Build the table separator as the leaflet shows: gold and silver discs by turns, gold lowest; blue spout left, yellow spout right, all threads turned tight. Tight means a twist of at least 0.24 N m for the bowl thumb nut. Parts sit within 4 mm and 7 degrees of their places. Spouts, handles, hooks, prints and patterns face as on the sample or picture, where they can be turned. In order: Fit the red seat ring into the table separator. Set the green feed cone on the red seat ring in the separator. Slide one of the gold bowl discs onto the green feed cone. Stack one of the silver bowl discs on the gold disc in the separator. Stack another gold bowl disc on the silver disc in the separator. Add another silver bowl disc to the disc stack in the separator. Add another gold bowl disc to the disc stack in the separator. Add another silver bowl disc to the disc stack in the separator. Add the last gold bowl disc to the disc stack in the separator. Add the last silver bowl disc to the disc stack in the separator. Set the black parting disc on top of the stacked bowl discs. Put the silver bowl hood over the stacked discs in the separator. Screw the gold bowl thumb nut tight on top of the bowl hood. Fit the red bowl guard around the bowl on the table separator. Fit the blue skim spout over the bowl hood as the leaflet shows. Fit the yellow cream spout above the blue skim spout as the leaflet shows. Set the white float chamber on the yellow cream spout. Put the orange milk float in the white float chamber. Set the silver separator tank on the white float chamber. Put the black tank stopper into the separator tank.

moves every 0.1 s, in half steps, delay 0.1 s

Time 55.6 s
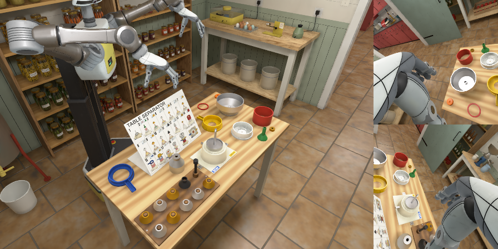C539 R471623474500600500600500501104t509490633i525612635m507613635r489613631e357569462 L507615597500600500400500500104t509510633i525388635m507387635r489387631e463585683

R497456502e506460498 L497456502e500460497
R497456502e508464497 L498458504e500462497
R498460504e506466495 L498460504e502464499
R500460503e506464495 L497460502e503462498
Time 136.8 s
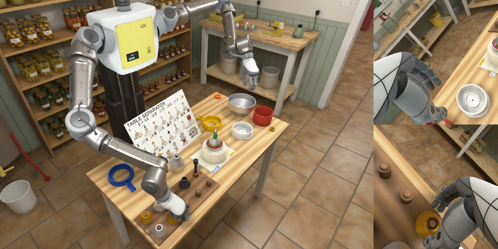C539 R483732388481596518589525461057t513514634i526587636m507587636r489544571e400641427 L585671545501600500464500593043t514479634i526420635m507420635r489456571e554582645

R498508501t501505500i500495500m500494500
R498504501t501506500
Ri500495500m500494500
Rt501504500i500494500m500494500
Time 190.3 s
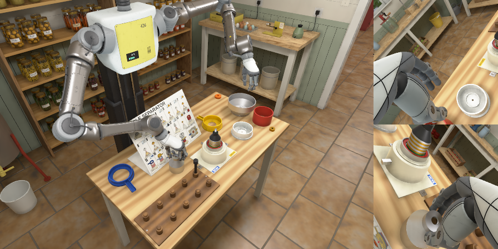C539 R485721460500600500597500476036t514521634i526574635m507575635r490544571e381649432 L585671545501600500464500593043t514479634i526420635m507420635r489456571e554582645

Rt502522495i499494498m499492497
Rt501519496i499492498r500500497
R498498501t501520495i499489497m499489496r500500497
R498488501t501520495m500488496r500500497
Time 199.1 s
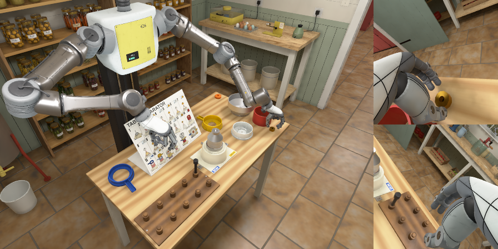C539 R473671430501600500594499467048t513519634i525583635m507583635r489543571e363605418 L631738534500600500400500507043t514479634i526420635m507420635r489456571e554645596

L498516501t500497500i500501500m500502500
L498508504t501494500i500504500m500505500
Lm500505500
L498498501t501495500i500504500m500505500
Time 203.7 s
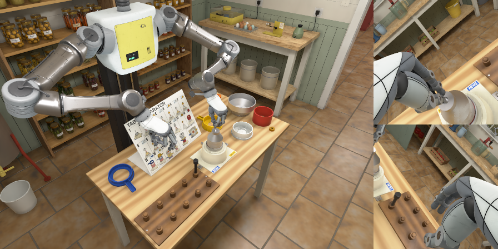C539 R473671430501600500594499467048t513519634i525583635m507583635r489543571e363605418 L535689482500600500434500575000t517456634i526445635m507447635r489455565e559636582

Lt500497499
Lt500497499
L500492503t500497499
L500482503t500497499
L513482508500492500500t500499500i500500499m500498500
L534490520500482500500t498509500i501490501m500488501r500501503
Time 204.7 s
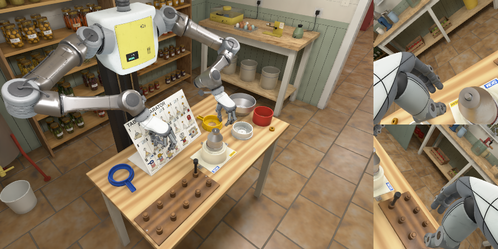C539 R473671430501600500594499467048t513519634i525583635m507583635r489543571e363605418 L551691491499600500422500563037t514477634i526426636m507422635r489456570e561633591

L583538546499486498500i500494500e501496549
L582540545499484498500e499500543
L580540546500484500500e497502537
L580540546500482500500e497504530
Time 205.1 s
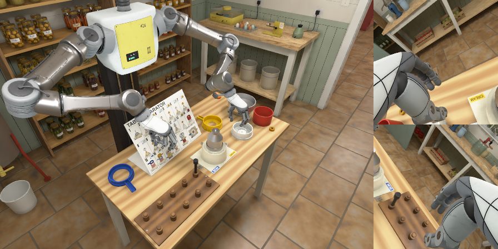C539 R473671430501600500594499467048t513519634i525583635m507583635r489543571e363605418 L569700500499600500416499554043t514479634i526420636m507420635r489456572e560633602

L580542546499482498500e496504525
L582540545500482497500
L582540545502482499500
L580540543499482498500
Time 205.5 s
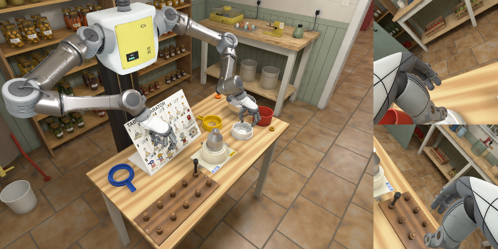C539 R473671430501600500594499467048t513519634i525583635m507583635r489543571e363605418 L587709510499600501409499542043t514479634i526420636m507420635r489456572e559634607

L579540544499482498500e495510506
L579540544499480498500e496508498
L579538544499480498500
L579540544499482498500
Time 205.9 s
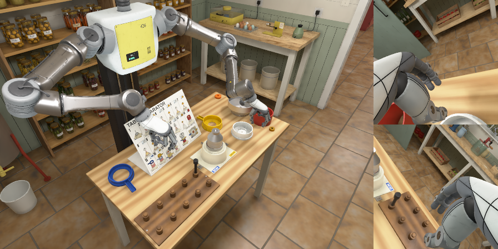C539 R473671430501600500594499467048t513519634i525583635m507583635r489543571e363605418 L604718520499600500404500528043t514479634i526420636m507420635r489456572e558636608

L579540544502482499500
L582540545502482499500
L576538541499482498500e495518469
L570536538499484498500e494516465
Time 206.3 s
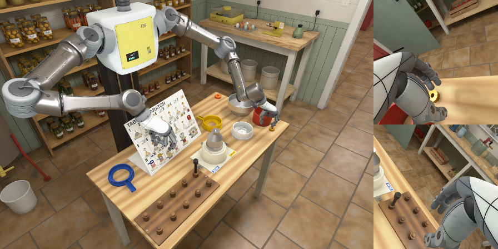C539 R473671430501600500594499467048t513519634i525583635m507583635r489543571e363605418 L622728529499600500401499515043t514479634i526420636m507420635r489456572e557639604

L555526532500488497500
L535516521500492497500
L517506510500494497500
L505500504
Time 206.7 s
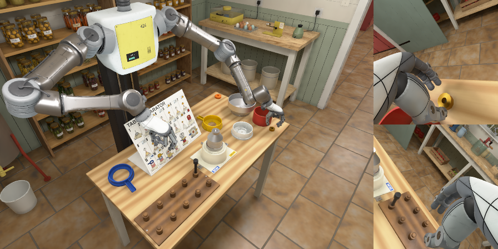C539 R473671430501600500594499467048t513519634i525583635m507583635r489543571e363605418 L631732534500600500400500508043t514479634i526420636m507420635r489456572e556642600

hold
hold
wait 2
L497498500
L496498498
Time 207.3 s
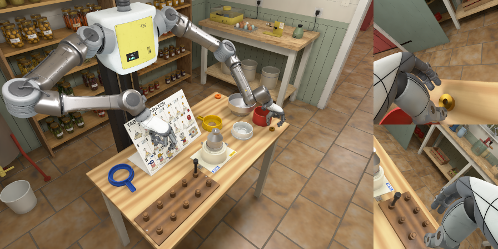C539 R473671430501600500594499467048t513519634i525583635m507583635r489543571e363605418 L631732534500600500400500507043t514479634i526420636m507420635r489456572e556642599

hold
hold
hold
L498506501
L497516502
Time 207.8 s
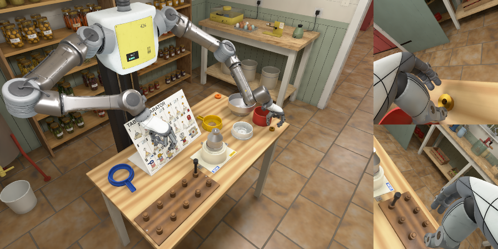C539 R473671430501600500594499467048t513519634i525583635m507583635r489543571e363605418 L631732534500600500400500507043t514479634i526420636m507420635r489456572e556642599

L498524504498500501500
L498528504
L498524504
L497516502t500497500i500502500m500502500
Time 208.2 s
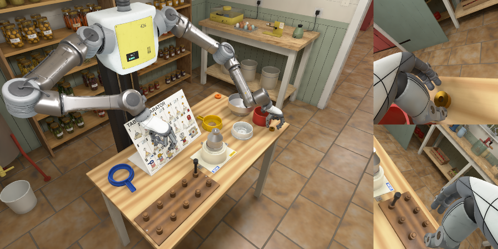C539 R473671430501600500594499467048t513519634i525583635m507583635r489543571e363605418 L631738534499600500400499508043t514479634i526420636m507420635r489456572e554646596

L498508504t501494500i500506500m500505500
Lm500505500
L497500500t501495500i500506500m500505500
Lt501496500i500506500m500505500
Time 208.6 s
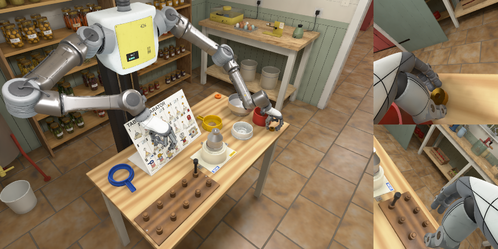C539 R473671430501600500594499467048t513519634i525583635m507583635r489543571e363605418 L631740534500600500400500508033t515474634i526425636m507424635r489456572e553647595

L498498501t500501500i500506500m500505500
Li500506500m500501500
Lt500494499i499502499m500502499r500500499
Lt501486497i499503498m500504498r500500497
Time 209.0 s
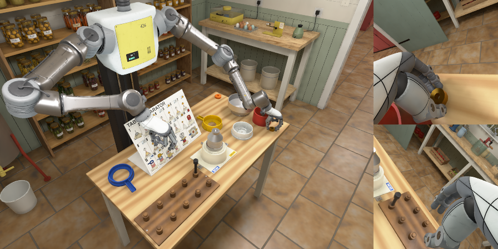C539 R473671430501600500594499467048t513519634i525583635m507583635r489543571e363605418 L631740534500600500400500508029t514475634i526430636m507428636r489456572e553647595

Lt502484497m500505498
Lt501490498m500504499r500500497
Lt501490498i499506499m500505498r500500497
Lt501490498r500500497
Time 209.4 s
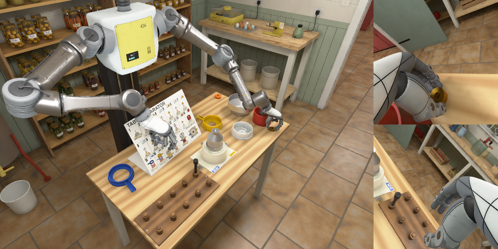C539 R473671430501600500594499467048t513519634i525583635m507583635r489543571e363605418 L631740534500600500400500508027t515471634i526429635m507428635r489456567e553647595

Lt501490498r500500497
Lt501489497r500499497
Lt501489497r500499497
Lt501488497m500506498r500499497
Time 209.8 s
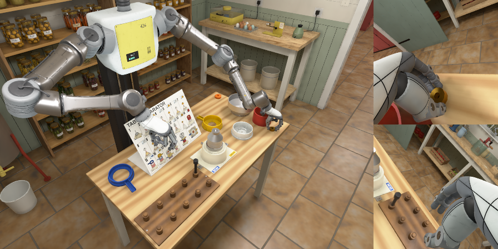C539 R473671430501600500594499467048t513519634i525583635m507583635r489543571e363605418 L631740534500600500400500508027t515471634i526429636m507428635r489455564e553647595

Lt501488497r500499497
Lt501488497
L498490501t501488497i499506498r500499498
L497476502500502500500t501487497r500499499
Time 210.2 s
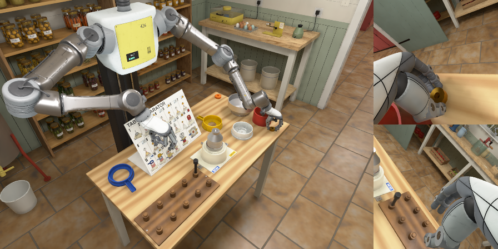C539 R473671430501600500594499467048t513519634i525583635m507583635r489543571e363605418 L631740534500600500400500508026t515471634i526429635m507428635r489454560e553647596

L492456499500508500500t501487497i499507498
L481434494500514500500t501487497e525456541
L463422483500520500500t501486497m500507498e526448546
L444420474500522500500t501486497e520452542
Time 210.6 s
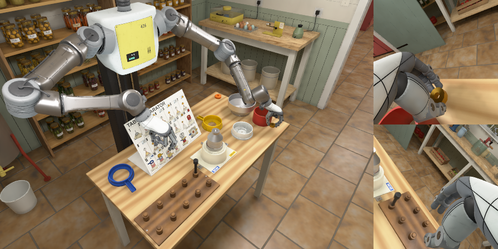C539 R473671430501600500594499467048t513519634i525583635m507583635r489543571e363605418 L627728532500600500401500517026t515471634i526429635m507428635r489453560e557638605

L430428464500520500500t501486497e515462531
L419440460501518502500t501486496e511472519
L413450454501518502500t501486496e507480510
L412456453500516503500t501486496e506486498
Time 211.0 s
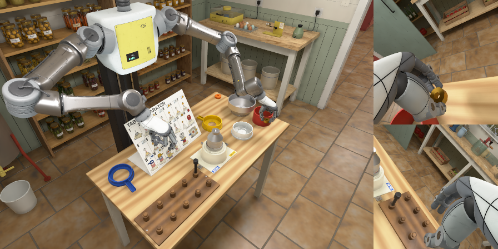C539 R473671430501600500594499467048t513519634i525583635m507583635r489543571e363605418 L611714524501600500405501531026t515471634i526429635m507428635r489453560e560632611

L412460453500516503500t501486496e504492492
L409462452500518500500t500486496e505496486
L408462451500518500500t500486496e504498482
L409464452501518502500t500487497e504500478
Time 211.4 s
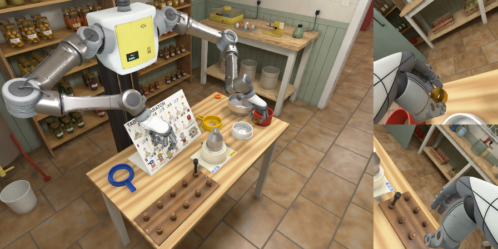C539 R473671430501600500594499467048t513519634i525583635m507583635r489543571e363605418 L592706513501600500409501542026t515471634i526429635m507428635r489453560e560630610

L409464452501518502500t500486497e503500470
L410464454500518500500t500486497e504502468
L410464454498518501500t500486496e503504463
L408464455500518503500t500486496e501506457
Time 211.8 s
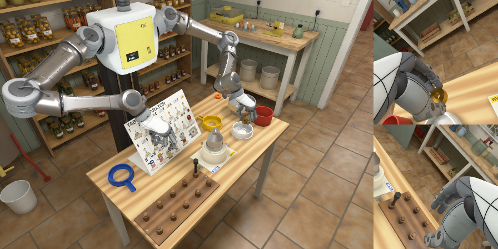C539 R473671430501600500594499467048t513519634i525583635m507583635r489543571e363605418 L572699502501600500416501554026t515471634i526429635m507428635r489453560e561631604

L410464454501516502500t500486496e501506450
L410464454501514502500t500486496e499508444
L409466452500514500500t500486496e496510439
L410468454500514500500t500486496e492510434
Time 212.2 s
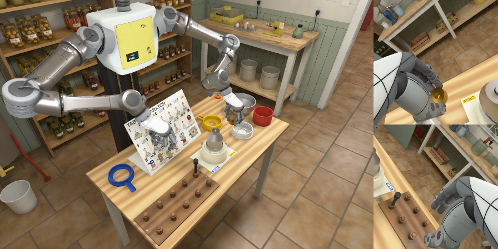C539 R473671430501600500594499467048t513519634i525583635m507583635r489543571e363605418 L553692492501600500423500563026t515471634i526429635m507428635r489453560e561633593

L412474457500516500500t500486497e490510435
L419484460500518500500t500486497e489510441
L439496470501518502500t500486497
L467502485500516503500t500486496
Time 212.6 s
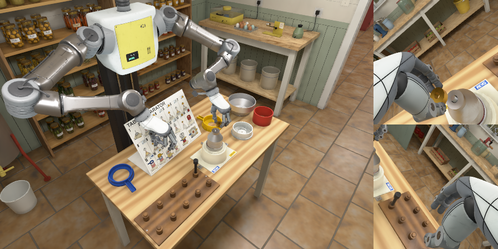C539 R473671430501600500594499467048t513519634i525583635m507583635r489543571e363605418 L536688483501600501431500573026t515471634i526429635m507428635r489453560e559635581

L488506497498510501500t500486496
Lt500486496
Lt500486496
Lt500486496
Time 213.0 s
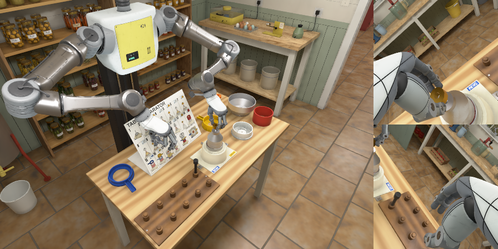C539 R473671430501600500594499467048t513519634i525583635m507583635r489543571e363605418 L534689482500600500434500576026t515471634i526429635m507428635r489453560e559635581

Lt500486496
Lt500486496
Lt500486497
L501498504t500487497
Lt500487497
Lt500486496
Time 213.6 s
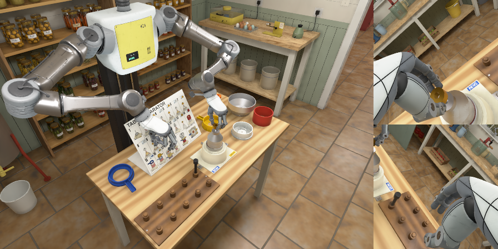C539 R473671430501600500594499467048t513519634i525583635m507583635r489543571e363605418 L534689482500600500434500576026t515471634i526429635m507428635r489453560e559635581

Lt500486496
Lt500486496
L500500503t500486496
L500506503t500486497
L500514503t500486497
L501516502t500486496
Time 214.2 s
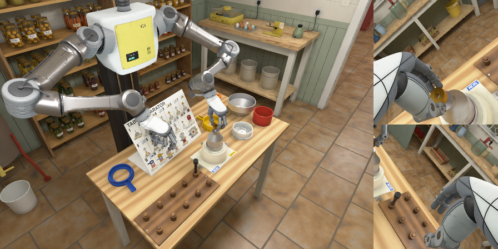C539 R473671430501600500594499467048t513519634i525583635m507583635r489543571e363605418 L535691482500600500434500575026t515471634i526429635m507428635r489453560e558636582

L501512502t500486496
L500506503t500486496
Lt500486497
Lt500486497i499506499
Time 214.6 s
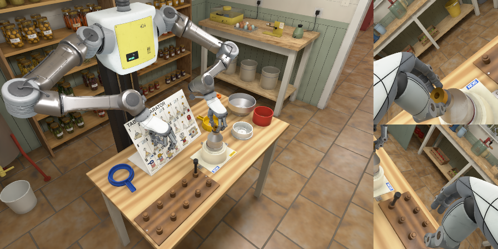C539 R473671430501600500594499467048t513519634i525583635m507583635r489543571e363605418 L535693482500600500434500576026t515471634i526430635m507428635r489453560e558638582

Lt500486497
L500498503500506500500t500486496
L500500503500528500500t500485496
L500500503500556500500t500486496e524456527
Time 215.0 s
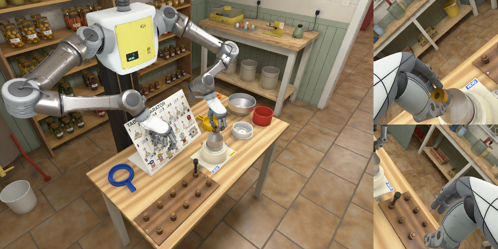C539 R473671430501600500594499467048t513519634i525583635m507583635r489543571e363605418 L535693482500600500442500581026t515471634i526430636m507429635r489453560e559636583

L500500503501582502500t500486496
L498500504501602502500t500486496
L498500504500608503500t500486496e537384493
L498500504500604503500t500486497
